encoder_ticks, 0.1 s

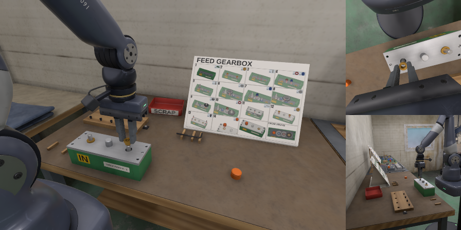R joints 11 14 123 0 43 -12, 322 -51 108, 0 0 -100, -1 100 0, 22. Torso joints 542. Base. Camera -19 -273 394, 85 24 -48, 28 -96 2
2176,2208,3447,2050,2535,1913,22,542,0,0,2048

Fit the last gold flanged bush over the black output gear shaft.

2176,2225,3455,2050,2509,1913,1,542,0,0,2048
